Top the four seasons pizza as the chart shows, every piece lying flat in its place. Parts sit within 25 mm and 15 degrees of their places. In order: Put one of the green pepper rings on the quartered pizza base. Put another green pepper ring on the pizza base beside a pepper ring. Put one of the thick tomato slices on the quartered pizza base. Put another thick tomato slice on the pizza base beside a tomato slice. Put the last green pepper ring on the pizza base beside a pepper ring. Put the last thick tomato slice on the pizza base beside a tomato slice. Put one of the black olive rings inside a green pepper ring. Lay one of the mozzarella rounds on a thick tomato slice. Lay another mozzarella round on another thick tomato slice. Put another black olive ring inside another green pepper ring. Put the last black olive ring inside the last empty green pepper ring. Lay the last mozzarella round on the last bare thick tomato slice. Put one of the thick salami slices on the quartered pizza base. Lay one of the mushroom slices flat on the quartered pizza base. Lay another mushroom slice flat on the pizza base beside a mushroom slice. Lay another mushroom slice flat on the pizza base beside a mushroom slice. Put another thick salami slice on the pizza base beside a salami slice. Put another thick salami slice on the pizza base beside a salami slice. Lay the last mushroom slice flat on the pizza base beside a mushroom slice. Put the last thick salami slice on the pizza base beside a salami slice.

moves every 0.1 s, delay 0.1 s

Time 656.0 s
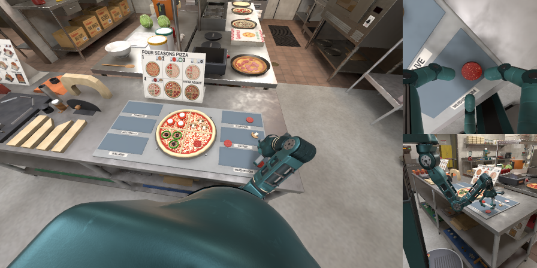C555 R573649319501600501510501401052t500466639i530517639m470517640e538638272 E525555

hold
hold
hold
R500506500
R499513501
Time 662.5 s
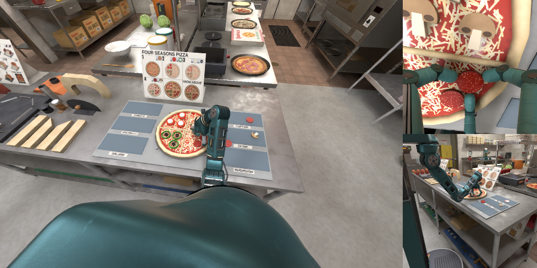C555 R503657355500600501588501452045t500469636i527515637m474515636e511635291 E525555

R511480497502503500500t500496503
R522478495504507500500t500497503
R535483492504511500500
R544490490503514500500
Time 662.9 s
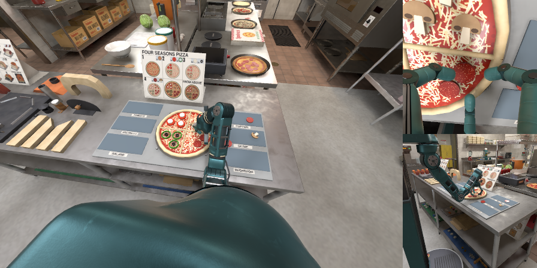C555 R507649354500600504586502448052t500466639i529517639m471517639e514634292 E525555

R547497489501515499500
R546500490499514499500
R539503491498512500500
R531505493497510500500
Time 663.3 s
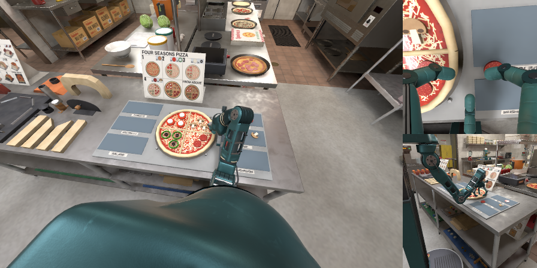C555 R523647350501600506575503434052t500466640i530517639m471517639e521635289 E525555

R521507496496507500500
R513507498496504501500
R505504499497502501500
hold
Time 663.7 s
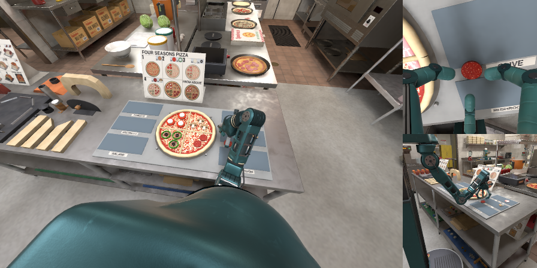C555 R536650347500600501565501424052t500466640i530517639m471517639e525634288 E525555

R500500500
R500500500
R500501500
R499506500
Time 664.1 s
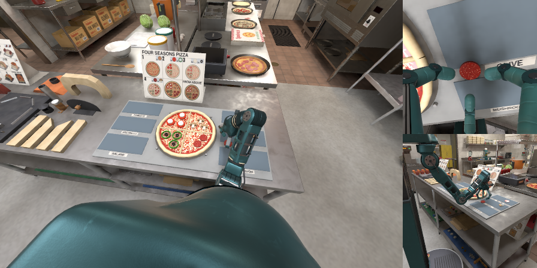C555 R536650347500600500565500424052t500466640i530517639m471517639e526634288 E525555

R499513500501499499500
R499519501
R500521501
R500517501
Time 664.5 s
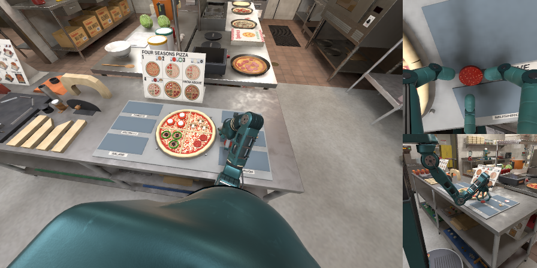C555 R536656347501600500566500424052t500466640i530517639m471517639e524636286 E525555

R500512500
R500506500
Rt500503498i498499498m502499498
Rt500505497i496498497m504497498
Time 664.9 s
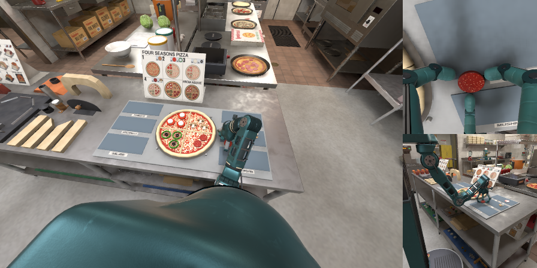C555 R536659348501600501566500424052t500466639i529517639m471517638e524637284 E525555

Rt500505498
Ri496498500m504498500
Ri496498500m504498500
Ri496498501
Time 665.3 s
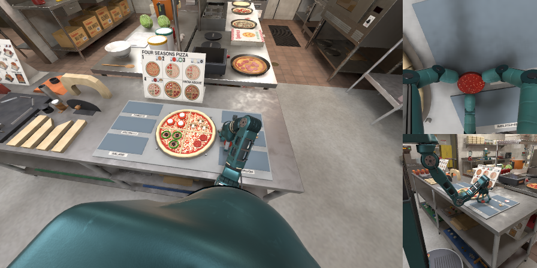C555 R536660348501600501565500424041t500471636i525515636m475514636e523637284 E525555

Rt500504500i501500500m499500500
Rt500505500
hold
Rt500499500i497498499m503499500
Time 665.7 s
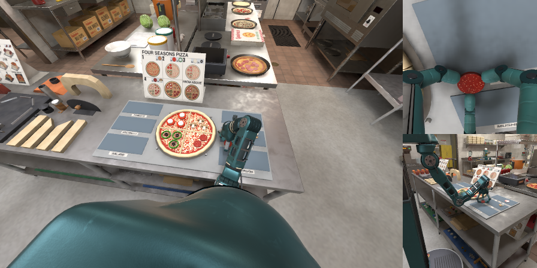C555 R536660348501600501565500424039t500475636i525515636m475515636e523637284 E525555

Rt500500499i493496498m506497498
hold
R500501500i495498498
R500497500
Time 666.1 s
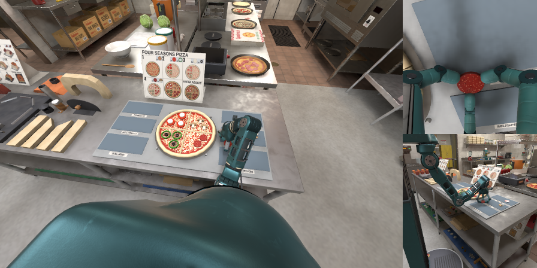C555 R536660348501600501565500424038t500474636i524514636m476514636e523637284 E525555

R500492500
R500485500t500502499
R500481500i495498498
R500483500
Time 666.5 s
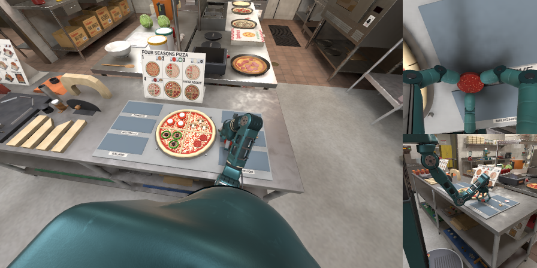C555 R536656347501600501565500424037t500474636i523513636m476514636e524637285 E525555

R499488500
R500494500m505497498
R500498500i496498499
Rt500502499
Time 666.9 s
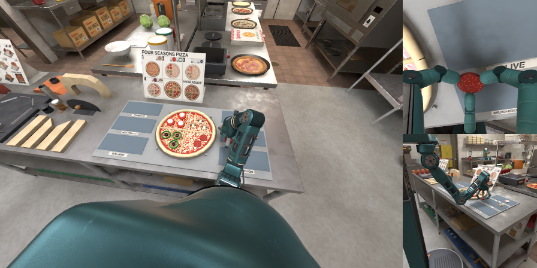C555 R536651347501600501566500424037t500474636i523513636m476514636e525635287 E525555

Rm505497497
R499499500
R495496501i497499498
R489492502i497499498
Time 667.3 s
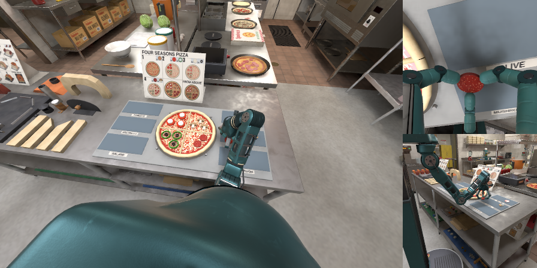C555 R536651347501600500565500424036t500474636i522513636m476514636e525635287 E525555

R478490504501499500500i497499498
R467490506i497499499
R457493508499499500500i497499499
R452495509498500501500i497499499
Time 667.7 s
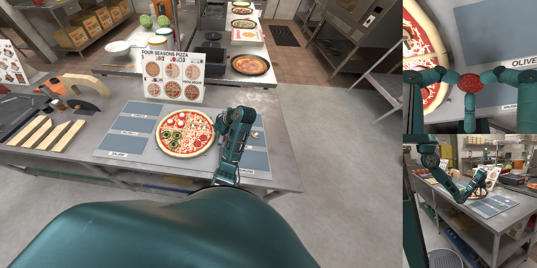C555 R527648349501600501566501425036t500474635i523513635m477514636e521635289 E525555

R449497509499501501500i497499499
R449499509i497499499
R450501509500501500500i497499499
R452503509i497499499
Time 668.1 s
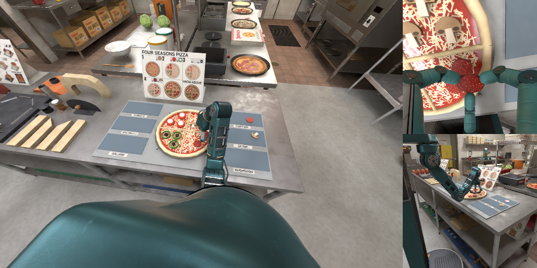C555 R504646353500600499566499425036t500474635i523513635m477514636e511634292 E525555

R457507507i497499499
R465511506501500501500i497499499m505497497
R478516504i497499499
R490519501i497499499
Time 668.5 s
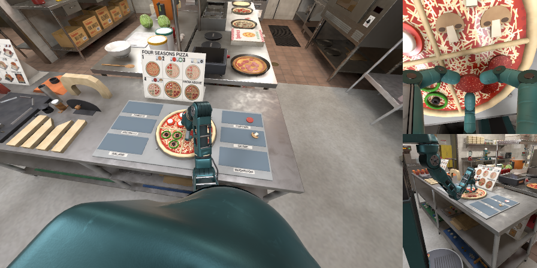C555 R487650356500600500565500424036t500474635i523513635m477513636e503634293 E525555

R498517500i497499499
R500512500t500501500m504497498
Ri499500500m501499499
R500502500t500499500i501500500m499500500
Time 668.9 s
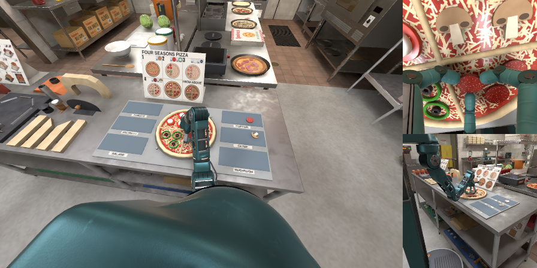C555 R486656357500600500565500424036t500474635i523513635m477513636e501636290 E525555

Rt500498500i501501500m499501500
Rt500497500i502501500m498501500
Rt500497500i502501500m498501500
Ri502501500
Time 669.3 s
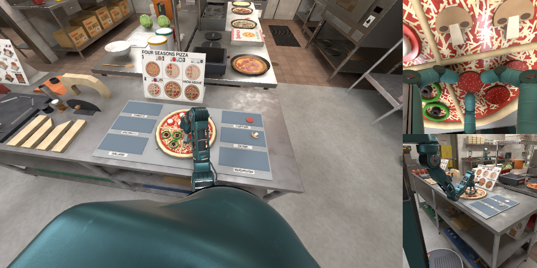C555 R486656357500600500565500424040t500472636i524514636m475514636e502636289 E525555

Rt500498500i502501500
hold
Rt500499501i501501501
Rm499500500
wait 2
R500492500
R503484500t500498501i502501501m498501501
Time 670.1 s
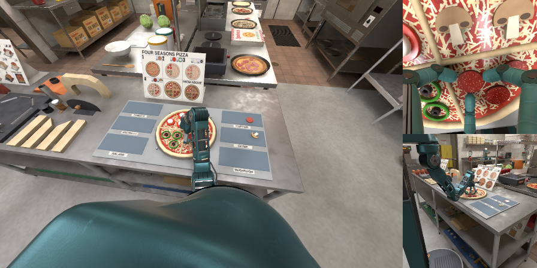C555 R486656357500600500565500424045t500469636i527515637m473515636e502636289 E525555

R516479500t500496503i503502503m497502503
R531479501500499500500
R545484502500497500500
R553489503499496500500
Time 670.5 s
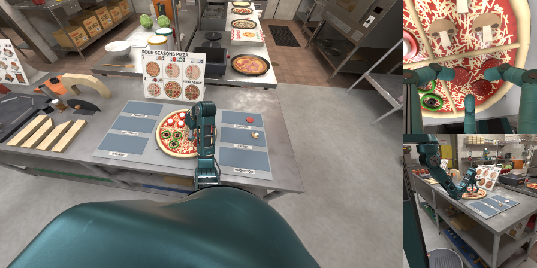C555 R492649357500600500565500424051t500466639i529517639m471517639e505634293 E525555

R557494502499495500500
R558496502500494499500
R557498502503493499500
R557498502505492498500
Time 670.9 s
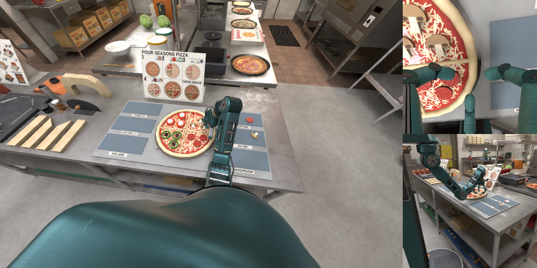C555 R518645358500600500572500430052t500465639i530517640m470517639e517631296 E525555

R557499501507491497500
R557500501508490496500
R557501502507490495500
R556502502506491494500
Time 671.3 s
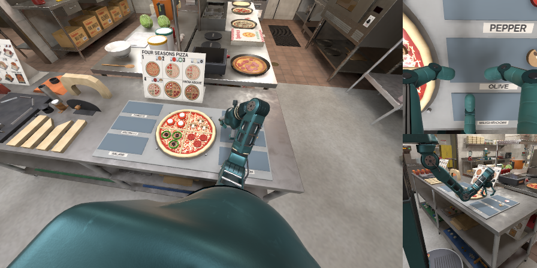C555 R542645359503599511581504441052t500465639i530517640m470517639e529628295 E525555

R556502502505492494500
R555504501504493494500
R549505501501495496500
R540506502496497499500
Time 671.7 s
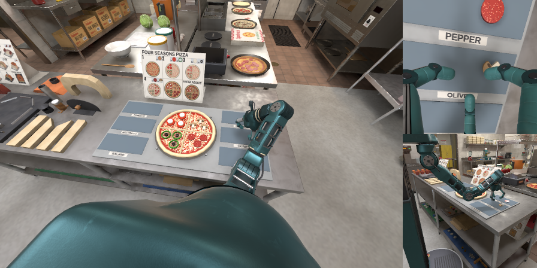C555 R563646359509598518586501450052t500465639i530517640m470517639e540624294 E525555

R528507503492498502500
R518507502490499504500
R508505501493499503500
hold
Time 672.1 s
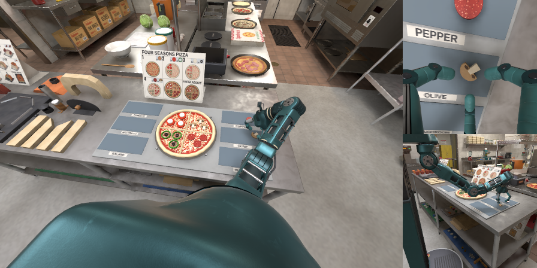C555 R576649360505600507588499453052t500465639i530517640m470517639e549614299 E525555

R500500500500500500500
R500499500
hold
R500501500
